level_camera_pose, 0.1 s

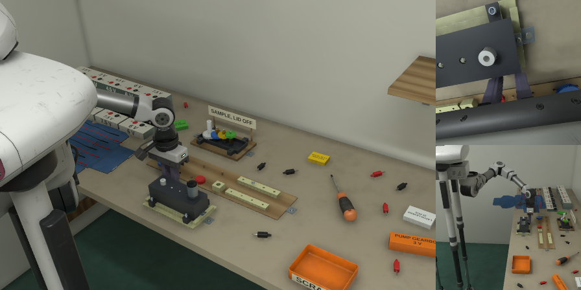R -184 853 1132, 0 100 -1, -80 1 59, 20. Camera 892, -3 55 84, 100 6 0
R454713533500600499420501559020

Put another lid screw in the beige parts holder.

R454713533500600499420501559017
